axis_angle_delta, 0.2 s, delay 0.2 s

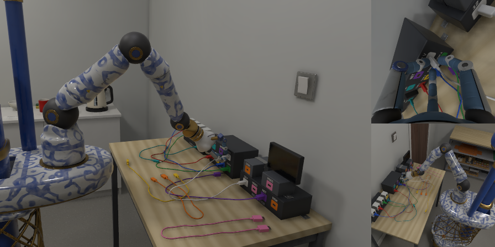R 660 -66 95, 77 -2 -64, -64 0 -77, 21, tips 0 -15 144, 18 9 146, -18 9 146. Base. Camera 59 -1051 547, 38 88 -27, 92 -39 4

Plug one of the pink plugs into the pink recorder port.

position: -2.4 0.0 2.1; gripper: 3.1; thumb: 0.0 -0.8 0.2; index: 0.3 0.2 0.1; middle: -0.3 0.3 0.1
base: 0.0 0.0 0.0
